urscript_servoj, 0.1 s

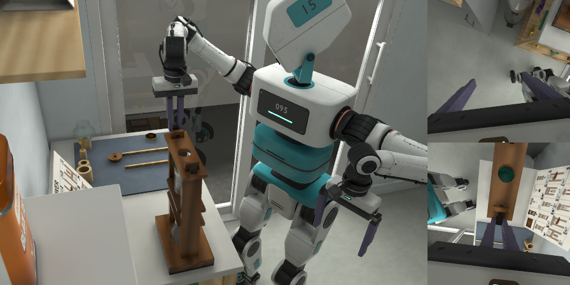R joints 135 34 -112 89 126 -97 165, 449 -186 401, 0 0 -100, 90 -44 0, 17. L joints 141 83 -124 124 -76 101 -139, 329 369 267, 0 0 -100, 0 -100 0, 128. Torso joints 385. Base. Camera 1129 647 1042, -60 -58 -54, -72 69 5
servoj([2.3584, 0.6012, -1.9540, 1.5551, 2.1953, -1.6858, 2.8879]) # right
rq_move(222) # right
servoj([2.4535, 1.4439, -2.1559, 2.1639, -1.3218, 1.7563, -2.4301]) # left
rq_move(0) # left
set_torso([0.385])
set_base([0.000, 0.000, 0.0000])

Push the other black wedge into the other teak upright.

servoj([2.3443, 0.5706, -1.9479, 1.5292, 2.1964, -1.6795, 2.8927]) # right
rq_move(255) # right
set_base([0.000, 0.000, 0.0002])
